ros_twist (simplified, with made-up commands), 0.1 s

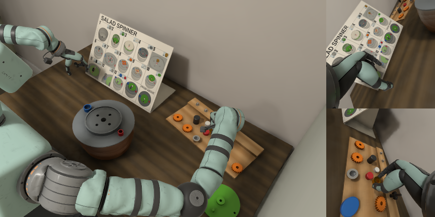R 628 -339 64, 0 0 -100, 78 63 0, 9, tips 13 25 104, 13 55 105, 5 37 59. L 482 252 127, 0 0 -100, -86 51 0, 39, tips 13 -4 105, 13 -74 105, 5 -37 62. Base. Camera -8 -572 878, 54 40 -74, 62 -78 3

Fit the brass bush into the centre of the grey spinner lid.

right_twist: {linear: {x: -0.142, y: 0.163, z: 0.082}, angular: {x: 0.04, y: 0.02, z: 0.46}}
right_gripper: {position: 0.000}
right_thumb: {thumb_x: 0.000, thumb_y: 0.000, thumb_z: 0.000}
right_index: {index_x: 0.000, index_y: 0.000, index_z: 0.000}
right_middle: {middle_x: 0.000, middle_y: 0.000, middle_z: 0.000}
left_twist: {linear: {x: 0.000, y: 0.000, z: 0.000}, angular: {x: 0.00, y: 0.00, z: 0.00}}
left_gripper: {position: 0.038}
left_thumb: {thumb_x: 0.000, thumb_y: 0.000, thumb_z: 0.000}
left_index: {index_x: 0.000, index_y: 0.000, index_z: 0.000}
left_middle: {middle_x: 0.000, middle_y: 0.000, middle_z: 0.000}
cmd_vel: {linear: {x: 0.000, y: 0.000}, angular: {z: 0.00}}
